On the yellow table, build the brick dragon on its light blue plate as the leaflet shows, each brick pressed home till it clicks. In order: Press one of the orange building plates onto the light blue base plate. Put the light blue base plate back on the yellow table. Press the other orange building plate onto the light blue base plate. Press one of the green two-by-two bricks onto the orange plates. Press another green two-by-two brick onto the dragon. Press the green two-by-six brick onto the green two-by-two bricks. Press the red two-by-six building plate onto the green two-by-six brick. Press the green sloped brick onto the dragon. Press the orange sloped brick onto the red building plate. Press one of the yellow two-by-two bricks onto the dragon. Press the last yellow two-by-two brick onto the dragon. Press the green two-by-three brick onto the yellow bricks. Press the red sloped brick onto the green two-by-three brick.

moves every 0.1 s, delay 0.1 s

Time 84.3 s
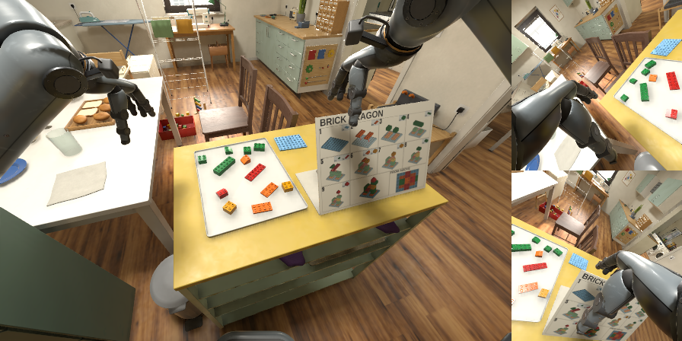C545 R549548353500600500499500600096t517487622i529606624m506607625r482607621e612546284 L428559352500600501500501400096t517513622i529394623m506393625r482393621e380565271 E500545

hold
E492500
E471501
E440502
E408504
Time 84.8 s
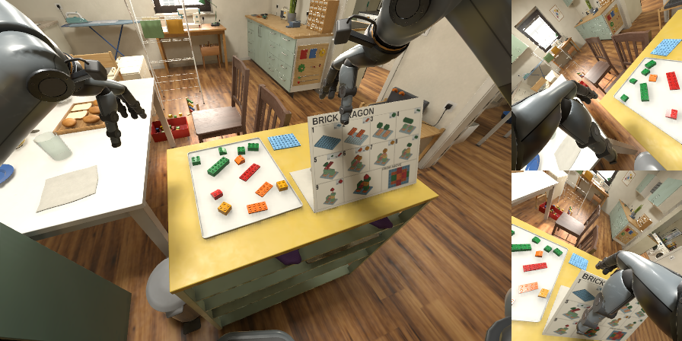C545 R541548356500600500493500600096t517487622i529606624m506607625r482607621e609546292 L420559347500600500506501400096t517513622i529394623m506393625r482393621e378565263 E496545

E379505
E359506
E348506
E349506
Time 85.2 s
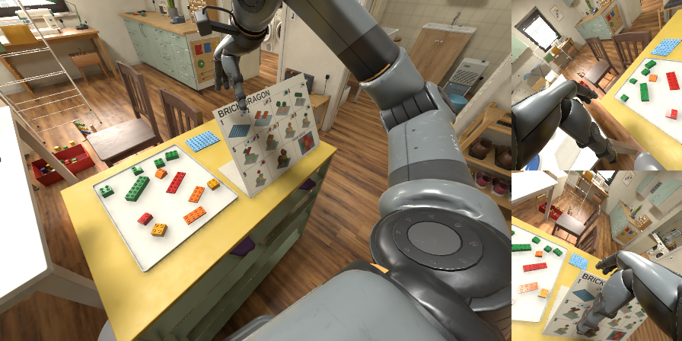C546 R474548360499600500445500583096t517487622i529606624m506607625r482607621e565545338 L374559293500600500555501416096t517513622i529394623m506393625r482393621e378565199 E467546

E360506
E381505
E410504
E445502
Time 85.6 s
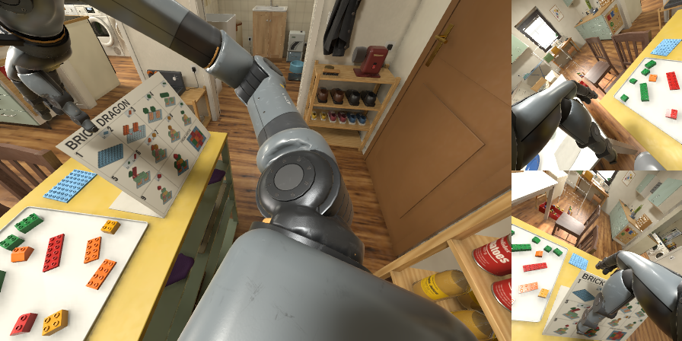C548 R407548325499600500408499538096t517487622i529606624m506607625r482607621e495545357 L361559213500600500592501461096t517513622i529394623m506393625r482393621e416564137 E433548

hold
hold
hold
hold
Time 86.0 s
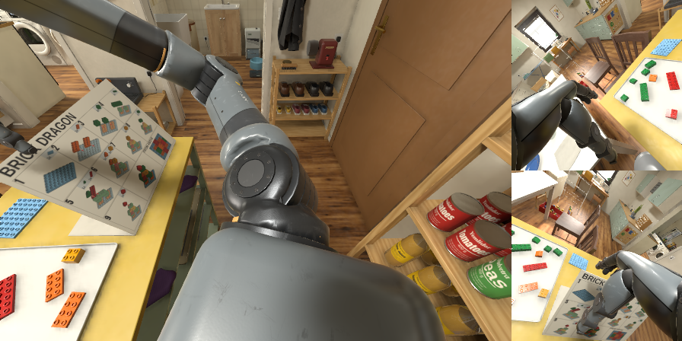C548 R395547311499600500403499525096t517487622i529606624m506607625r482607621e478545355 L365558194500600500597501474096t517513622i529394623m506393625r482393621e430564127 E425548

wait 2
R497500496
R493500491
R487500485
R482500479
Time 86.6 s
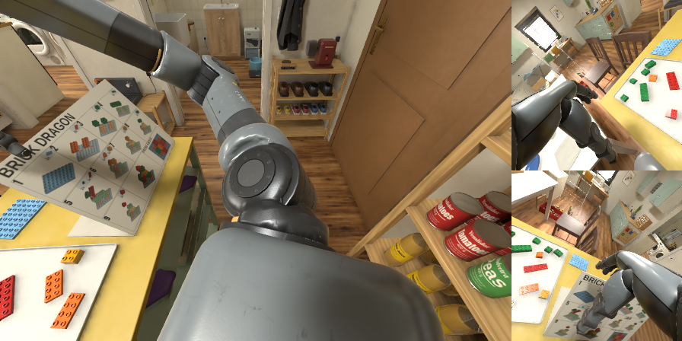C548 R393547310499600500403499525096t517487622i529606624m506607625r482607621e475545354 L365558194499600500597501474096t517513622i529394623m506393625r482393621e430564127 E425548

R477500474
R474500470
R473500467
R472500466
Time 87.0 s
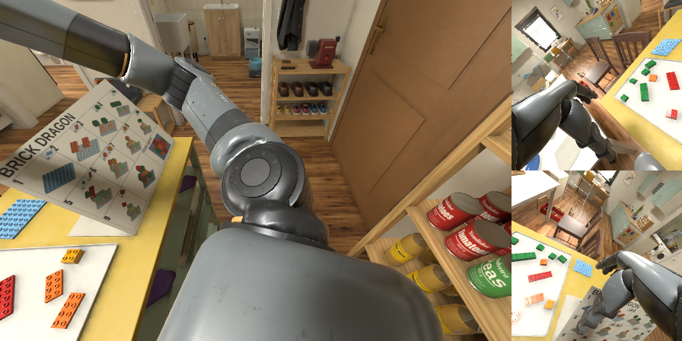C548 R384547299500600500403500525096t517487622i529606623m506607625r482607621e463543347 L365559194499600500597501474096t517513622i529394623m506393625r482393621e430564127 E425548

R472500467
R474500469
R477500472e477498475
R480500476
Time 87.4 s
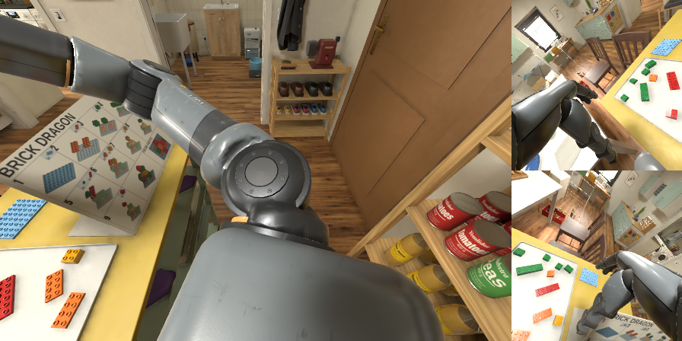C548 R372548285500600500403501525096t517487622i529606623m506607625r482607621e451541336 L365559194499600500597500474096t517513622i529394623m506393625r482393621e430564127 E425548

R485500483
R491499490
R496500496500500501500
R500500499
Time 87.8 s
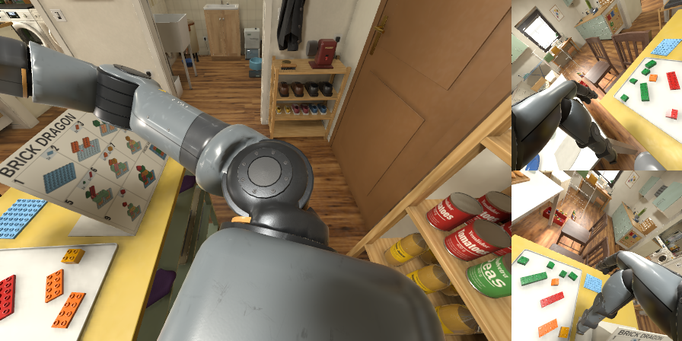C548 R365548277500600499403500525096t517487622i529606623m506607625r482607621e445540329 L365559194500600500597500474096t517513622i529394623m506393625r482393621e430564127 E425548

hold
hold
hold
R500496500e500496500 L500496500e500496500
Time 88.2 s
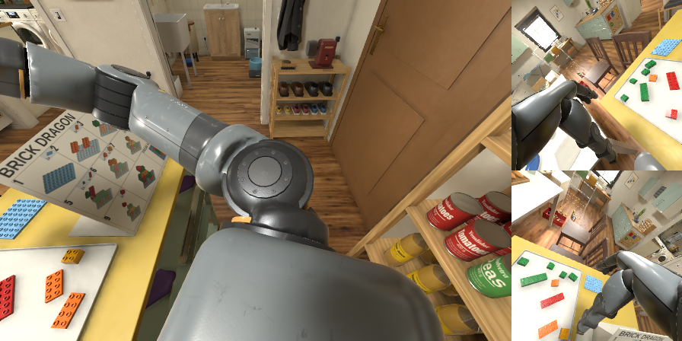C548 R365548276499600500403500525096t517487622i529606623m506607625r482607621e444540328 L365559194500600500597500474096t517513622i529394623m506393625r482393621e430564127 E425548

R500489500e500490500 L500489500e500490500
R500482500e500482500 L501482500e500482500
R501477500e500478500 L501476500e499478500
R501474500e500476499 L501473500e498477501
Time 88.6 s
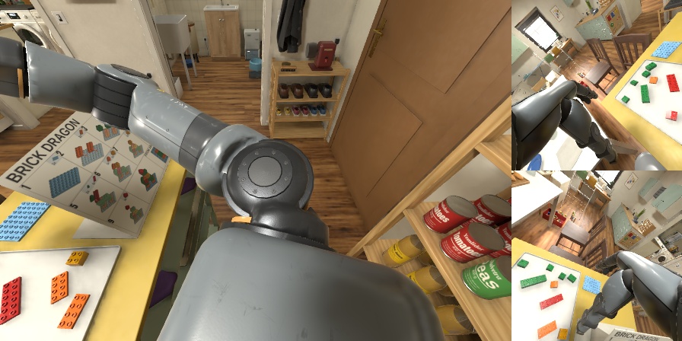C548 R365547276499600499403500525096t517487622i529606623m506607625r482607621e444541328 L365558194500600500597500474096t517513622i529394623m506393625r482393621e430565127 E425548

R500476500e500478499 L500477500e499479501
R500478501e500479499 L500478500e500479500
R500481500e500481500 L500481500e500481500
R500481500e500481500 L500481500e500481500
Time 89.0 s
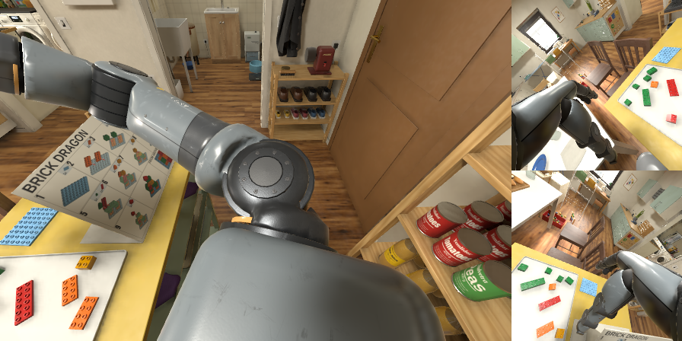C548 R365545277499600500403500525096t517487622i529606623m506607625r482607621e444539328 L365556194499600500597501474096t517513622i529394623m506393625r482393621e430564127 E425548

R500481500e500481500 L500481500e500481500
R500482500e500482500 L500482500e500481500
R500483500e500483500 L500482500e500482500
R500483500e500483500 L500483500e501483500
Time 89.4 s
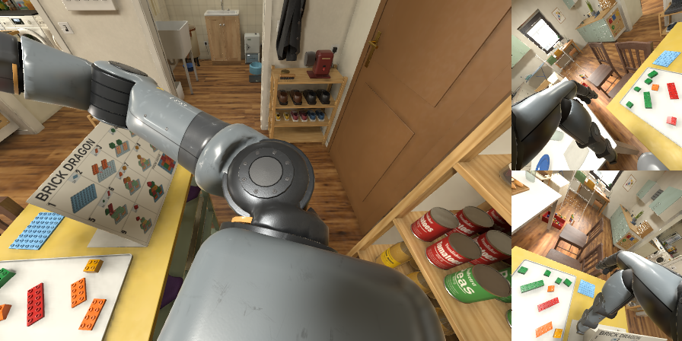C548 R365545276499600500403500525096t517487622i529606623m506607625r482607621e444539328 L365556194500600500597500474096t517513622i529394623m506393625r482393621e430564127 E425548

R501483500e500482501 L500483500e501482499
R501486500e501484502 L501486500e502484499
R500492500e500490501 L501492500e502490499
R500498500
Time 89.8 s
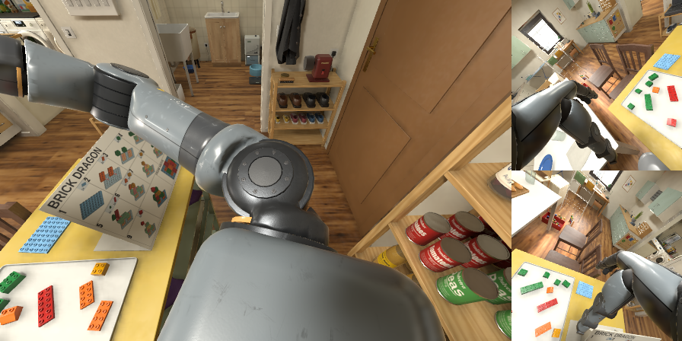C548 R365547277499600499403500525096t517487622i529606623m506607625r482607621e444540328 L365558194499600500597501474096t517513622i529394623m506393625r482393621e430565127 E425548

hold
hold
hold
hold
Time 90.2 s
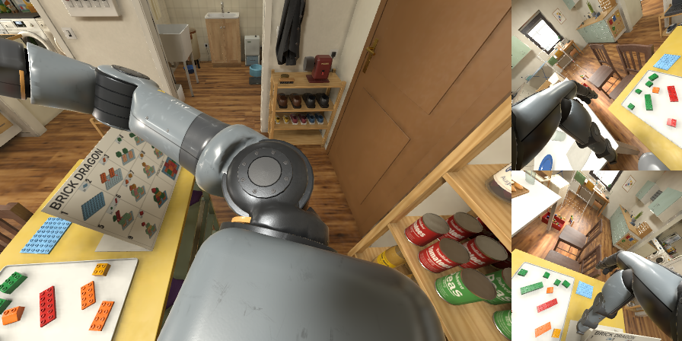C548 R365548277500600500403500525096t517487622i529606623m506607625r482607621e444540329 L365559194500600500597500474096t517513622i529394623m506393625r482393621e431564127 E425548

B500500496
B499500486
B498500472
R501500503 L500500503 B498500458
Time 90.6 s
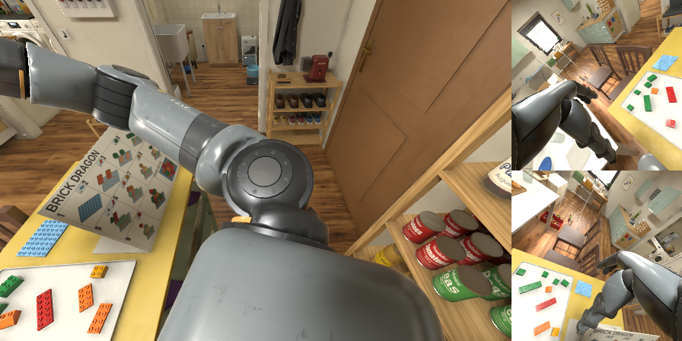C548 R365548277500600500403500525096t517487622i529606623m506607625r482607621e443540328 L365559194500600500597501474096t517513622i529394623m506393625r482393621e431564126 E425548

B498500447
B497500438
B496500432
R501499500 L501499500 B496500427
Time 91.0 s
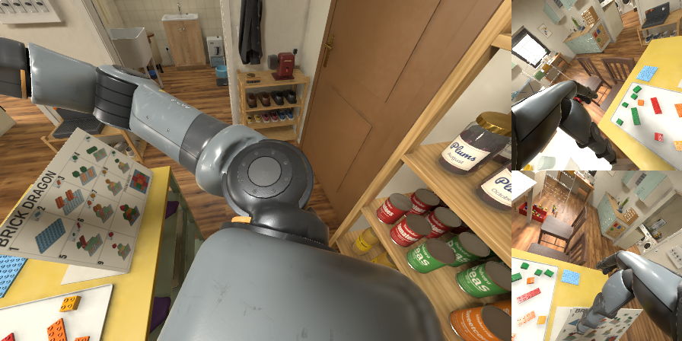C548 R365548277500600500403500525096t517487622i529606623m506607625r482607621e442540327 L365559194500600500597500474096t517513622i529394623m506393625r482393621e433564125 E425548

L501499500 B496500424
R501499501 B496500423
B496500424
B496500428
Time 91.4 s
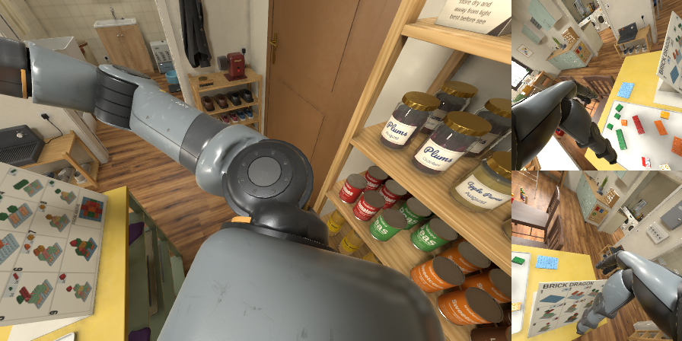C548 R365548277499600500403500525096t517487622i529606623m506607625r482607621e442540327 L364559195500600500597500474096t517513622i529394623m506393625r482393621e433564125 E425548

B496500433
R501499498 B497500442
B498500452
L500500498 B498500464
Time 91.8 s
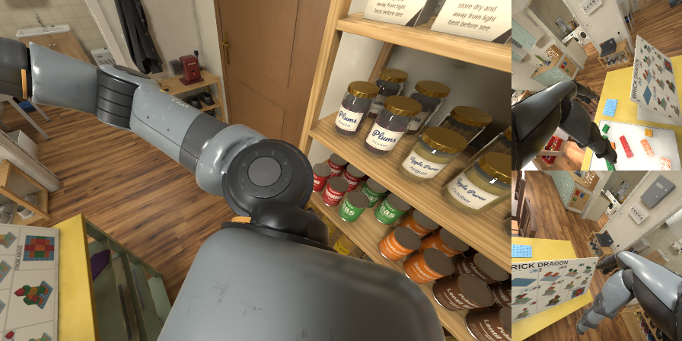C548 R365548277499600499403500525096t517487622i529606623m506607625r482607621e443540327 L364559195500600500597500474096t517513622i529394623m506393625r482393621e431564125 E425548

R499500498 B498500477
L500500497 B499500490
R500500497 B503500492
B508500482
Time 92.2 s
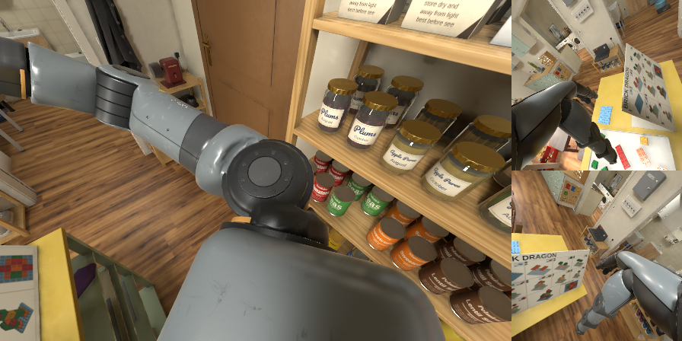C548 R365548277499600499403500525096t517487622i529606623m506607625r482607621e444540328 L364559194500600500597500474096t517513622i529394623m506393625r482393621e430564126 E425548

B514500465
R497501505 L497501504 B520499450
R498502507 B525499439
L498500506 B529498433
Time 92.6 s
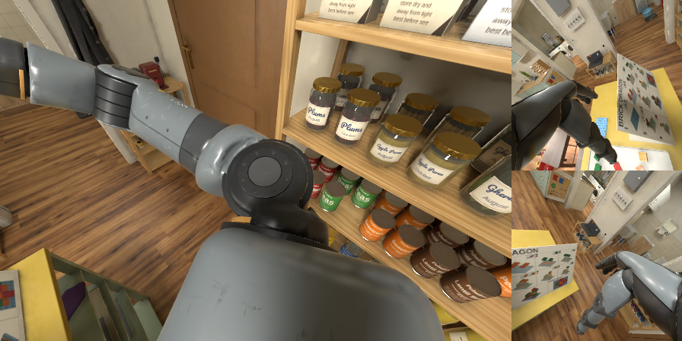C548 R365547277499600500403499525096t517487622i529606623m506607625r482607621e444540330 L364559194499600501597501474096t517513622i529394623m506393625r482393621e430564128 E425548

B530498430
R501499500 L501500500 B529498431
B528498436
B525499442
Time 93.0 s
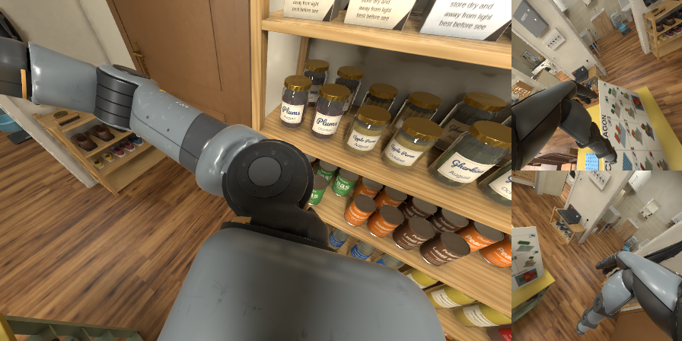C548 R365548277500600499403500525096t517487622i529606623m506607625r482607621e444540327 L365559195500600500597500474096t517513622i529394623m506393625r482393621e434564125 E425548

B520499453
B514499467
R502498497 L503499497 B508500482
hold
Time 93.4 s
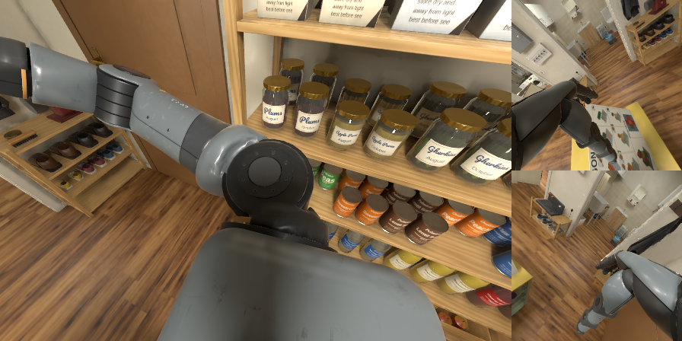C548 R365548277500600499403500525096t517487622i529606623m506607625r482607621e445540327 L365559194500600500597500474096t517513622i529394623m506393625r482393621e432564125 E425548

R503498495
L502499497
hold
hold
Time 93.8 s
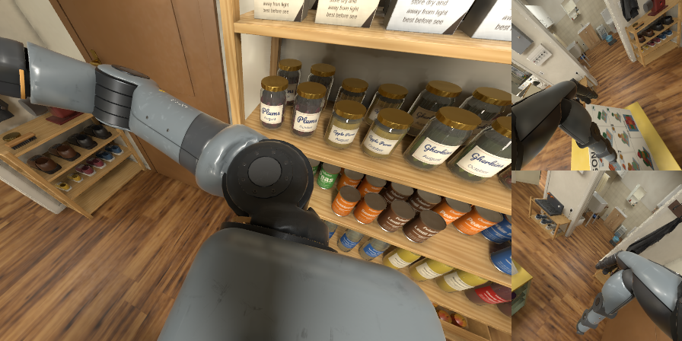C548 R365547277499600500403499525096t517487622i529606623m506607625r482607621e444540329 L365559194499600500597501474096t517513622i529394623m506393625r482393621e430564127 E425548

hold
hold
hold
hold
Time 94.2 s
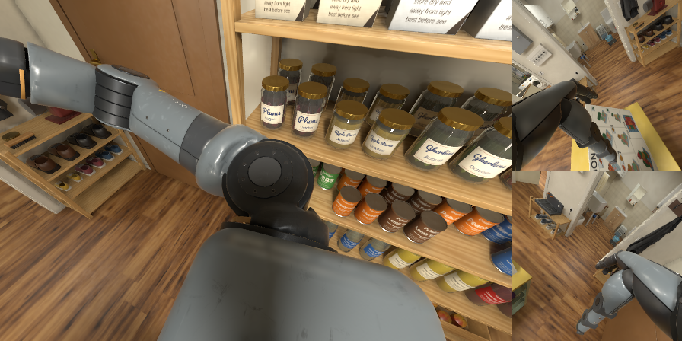C548 R365548277499600499403500525096t517487622i529606623m506607625r482607621e444540328 L365559194500600500597500474096t517513622i529394623m506393625r482393621e430564126 E425548

hold
E505500
E518500
E539500
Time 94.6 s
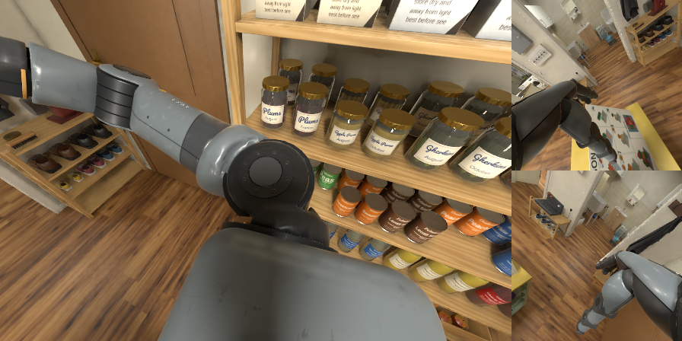C548 R365548278499600500404500526096t517487622i529606623m506607625r482607621e445540329 L364559195500600500596500473096t517513622i529394623m506393625r482393621e429564127 E426548

E564501
E589501
E612501
E632501
